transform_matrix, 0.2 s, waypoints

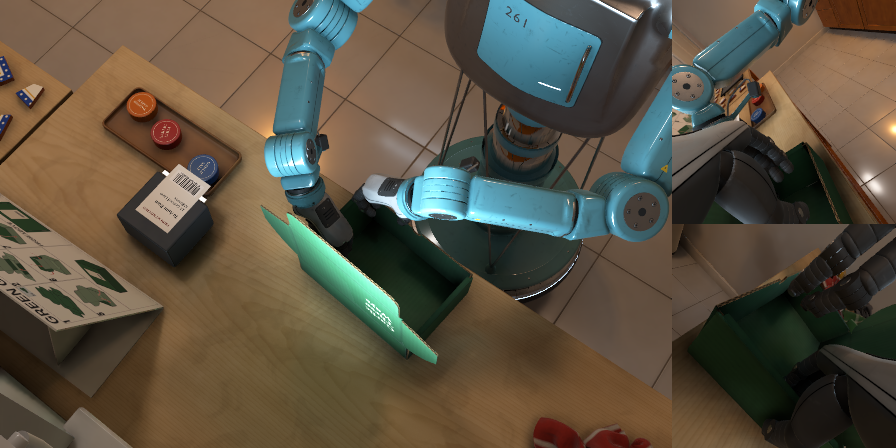R 561 -122 35, 16 -14 -98, 12 99 -12, 23, tips 16 29 123, 21 67 125, 4 67 124. L 477 -48 124, -3 4 -100, -11 99 4, 36, tips 15 -22 124, 21 -72 126, 4 -72 125. Base. Camera 992 265 1382, -32 -27 -91, -60 80 -2
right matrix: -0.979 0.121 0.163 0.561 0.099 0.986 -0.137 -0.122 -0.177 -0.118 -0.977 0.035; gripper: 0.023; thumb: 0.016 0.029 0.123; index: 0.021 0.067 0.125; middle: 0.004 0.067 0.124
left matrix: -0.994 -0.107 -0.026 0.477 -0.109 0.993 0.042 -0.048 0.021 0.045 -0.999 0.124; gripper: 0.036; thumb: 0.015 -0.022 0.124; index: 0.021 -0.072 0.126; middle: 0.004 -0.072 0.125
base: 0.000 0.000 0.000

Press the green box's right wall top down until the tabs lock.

right matrix: -0.980 0.116 0.163 0.561 0.101 0.990 -0.100 -0.122 -0.173 -0.081 -0.981 0.035; gripper: 0.006; thumb: 0.017 0.042 0.120; index: 0.020 0.058 0.122; middle: 0.004 0.062 0.123
left matrix: -0.994 -0.108 -0.020 0.474 -0.109 0.993 0.039 -0.079 0.016 0.041 -0.999 0.111; index: 0.021 -0.073 0.125; middle: 0.004 -0.073 0.125
